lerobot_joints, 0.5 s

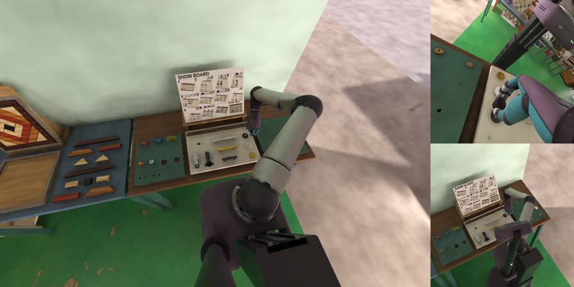R joints 46 80 48 64 -46 94 -162, 487 -205 968, 0 0 -100, -96 28 0, 24, tips 16 24 125, 23 63 125, 6 64 126, -11 43 56, -22 42 51. Torso joints 883. Base. Head -12 60. Camera 8 139 1752, 49 -10 -87, -20 -98 0
{"j1.pos": 46.1, "j2.pos": 80.4, "j3.pos": 48.2, "j4.pos": 63.7, "j5.pos": -46.5, "j6.pos": 93.7, "j7.pos": -162.0, "grip.pos": 25, "thumb_x.pos": 15.9, "thumb_y.pos": 24.5, "thumb_z.pos": 124.6, "index_x.pos": 23.5, "index_y.pos": 63.0, "index_z.pos": 125.4, "middle_x.pos": 5.6, "middle_y.pos": 64.3, "middle_z.pos": 125.7, "ring_x.pos": -10.5, "ring_y.pos": 42.9, "ring_z.pos": 55.6, "little_x.pos": -22.1, "little_y.pos": 42.1, "little_z.pos": 51.2, "t1.pos": 883.2, "forward.pos": 0.0, "left.pos": 0.0, "turn_left.pos": 0.0, "pan.pos": -11.5, "tilt.pos": 60.1}

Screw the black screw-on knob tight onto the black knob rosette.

{"j1.pos": 40.8, "j2.pos": 83.1, "j3.pos": 47.8, "j4.pos": 61.5, "j5.pos": -47.7, "j6.pos": 93.1, "j7.pos": -162.0, "grip.pos": 10, "thumb_x.pos": 15.9, "thumb_y.pos": 43.5, "thumb_z.pos": 119.6, "index_x.pos": 22.1, "index_y.pos": 53.9, "index_z.pos": 122.6, "middle_x.pos": 5.5, "middle_y.pos": 54.7, "middle_z.pos": 122.0, "ring_x.pos": -10.8, "ring_y.pos": 43.2, "ring_z.pos": 55.2, "little_x.pos": -21.4, "little_y.pos": 41.3, "little_z.pos": 52.0, "t1.pos": 883.2, "forward.pos": 0.0, "left.pos": 0.0, "turn_left.pos": 0.0, "pan.pos": -11.5, "tilt.pos": 60.1}
